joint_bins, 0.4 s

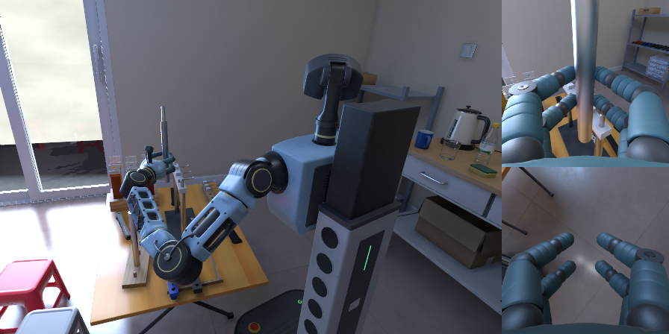R joints 47 83 -55 108 -97 58 -89, 499 -373 697, 40 17 -90, 39 -92 0, 24, tips 19 -20 131, 19 20 131, -19 20 131, -19 -20 131. L joints -17 49 27 113 126 -46 26, 500 318 865, 72 -69 -1, -69 -72 -1, 15, tips 19 15 129, 19 -16 130, -19 -16 130, -19 15 130. Torso joints 470. Base. Camera -504 652 1303, 74 -53 -40, -56 -83 6

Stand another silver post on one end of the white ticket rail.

128 128 128 128 128 128 128 54 128 128 128 128 128 128 128 128 128 128 128 128 130 128 127 127 129 127 128 1 128 128 128 128 128 128 128 128 128 128 128 128 128 128 128 128
